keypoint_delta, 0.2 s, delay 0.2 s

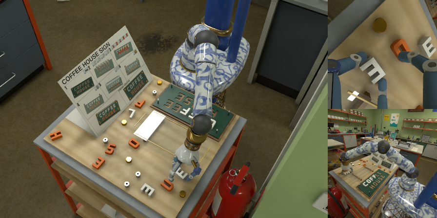R 69 1170 597, -29 91 -31, -94 -20 28, 64, tips 0 -40 147, 35 20 146, -34 20 147. Base. Camera 1209, 1 79 62, 100 -1 0

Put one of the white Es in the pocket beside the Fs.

R500500500489497503511502497t500508500i500500500m507496500 B500500500
